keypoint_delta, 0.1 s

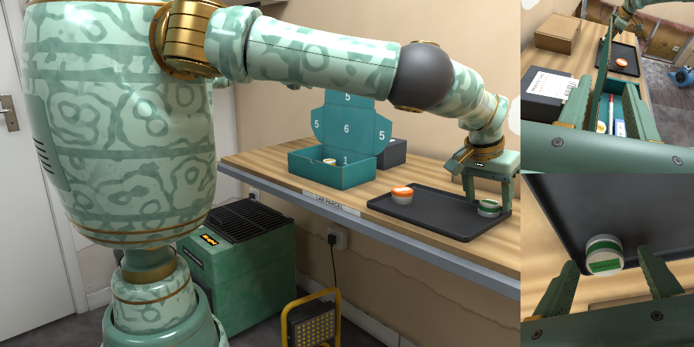R 468 342 775, 27 94 18, -59 2 81, 64. L 162 128 1241, 55 27 -79, -82 -2 -58, 34. Base. Camera 396, -2 31 95, 100 5 0

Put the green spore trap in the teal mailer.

R500501500500500501500500501 L500500500
